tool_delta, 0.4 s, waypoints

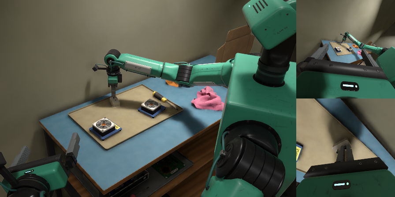R -142 799 1293, 1 100 0, -5 0 100, 7. L -194 438 478, -4 7 100, 94 -33 6, 110. Base. Camera 853, 3 53 84, 100 -5 0

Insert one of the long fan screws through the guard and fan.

R495498456500500498493 L500500500500500500500 B500500500
